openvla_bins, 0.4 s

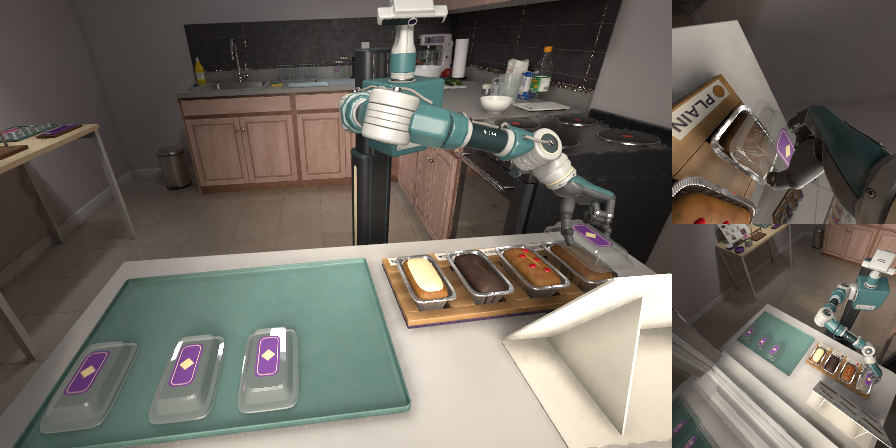R 540 29 740, 11 99 -4, 99 -11 10, 48, tips 13 3 124, 15 88 125, 6 44 65, -10 43 57, -21 41 52. Base. Camera 516, -4 -87 -49

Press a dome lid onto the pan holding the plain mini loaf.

128 133 131 128 128 128 88 128 128 128 128 128 128 128 128 128 128 128 128 128 128 128 128 128 128
